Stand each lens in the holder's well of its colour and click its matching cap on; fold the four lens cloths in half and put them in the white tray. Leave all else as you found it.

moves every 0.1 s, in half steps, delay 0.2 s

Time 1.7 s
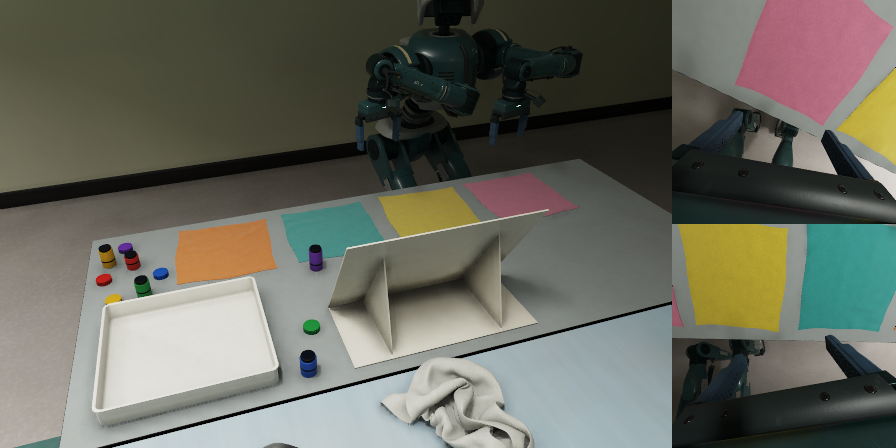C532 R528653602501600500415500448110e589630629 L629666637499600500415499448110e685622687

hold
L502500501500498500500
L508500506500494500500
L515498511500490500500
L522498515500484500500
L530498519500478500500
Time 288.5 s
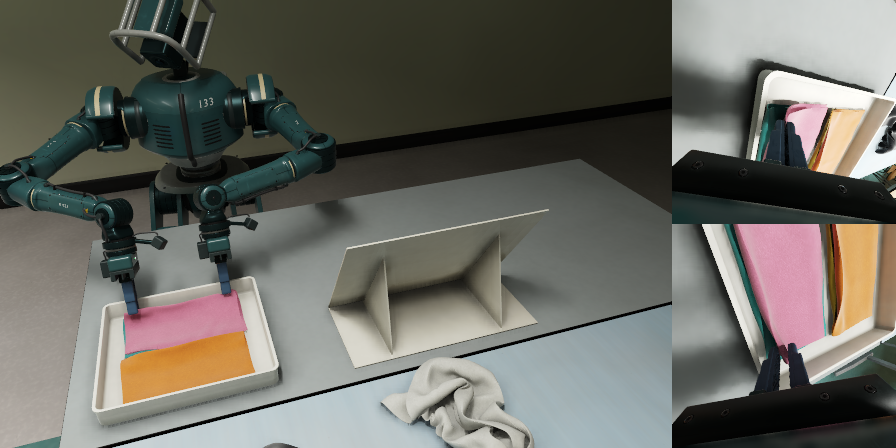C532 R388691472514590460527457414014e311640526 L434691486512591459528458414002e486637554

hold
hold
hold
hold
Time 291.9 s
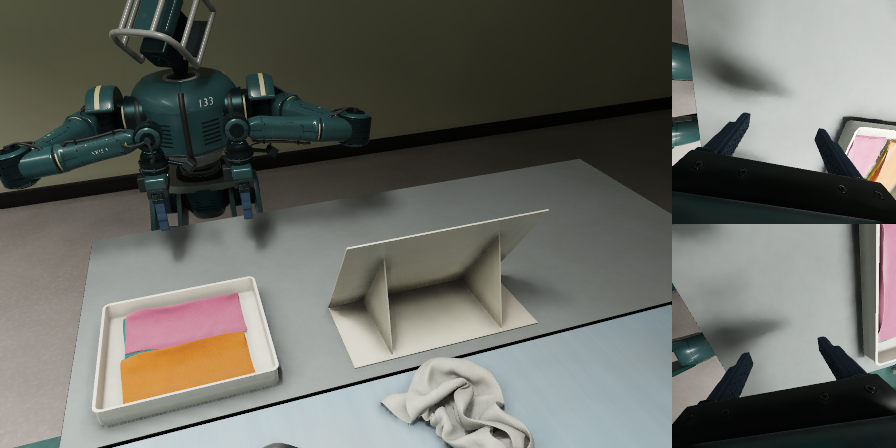C532 R391671534503600490524490403091e316628524 L439671545502600491523491403091e509628573

hold
L500500500500500500503
hold
L500500500500500500494
hold
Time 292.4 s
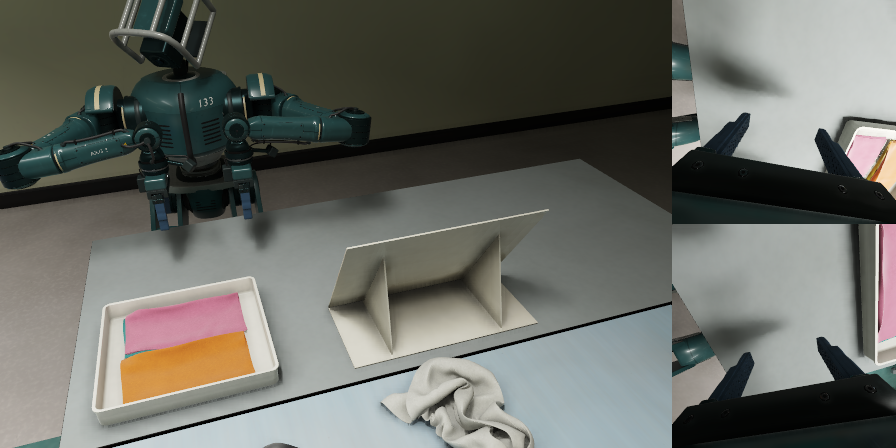C532 R391671534503600490524490403088e316628524 L439671545502600491523491403094e509628573

hold
hold
hold
hold
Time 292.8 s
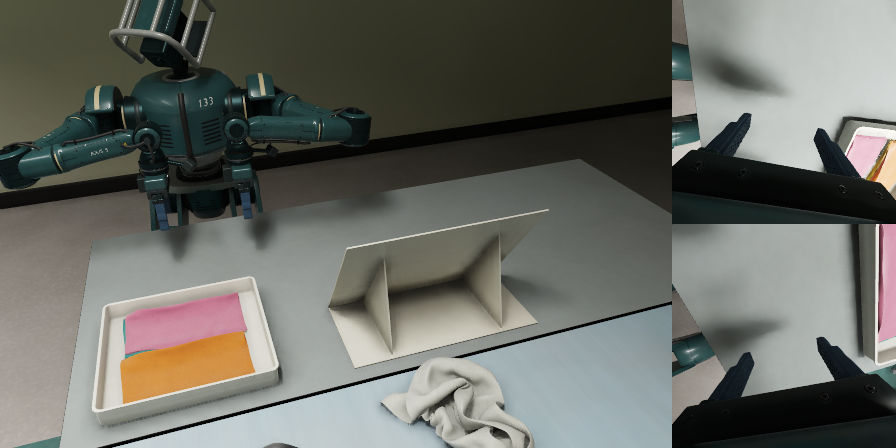C532 R391671534503600490524490403088e316628524 L439671545502600491523491403088e509628573

hold
hold
hold
hold
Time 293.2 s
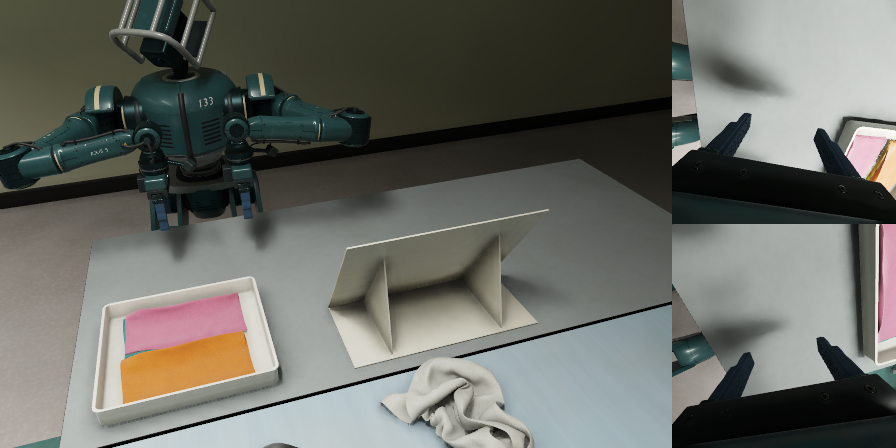C532 R391671534503600490524490403088e316628524 L439671545502600491523491403088e509628573

hold
hold
hold
hold
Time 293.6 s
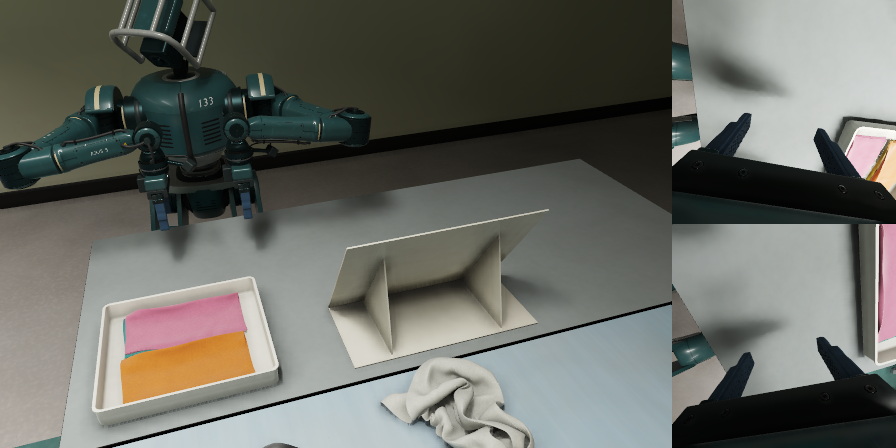C532 R391671534503600490524490403088e316628524 L439671545502600491523491403088e509628573

done
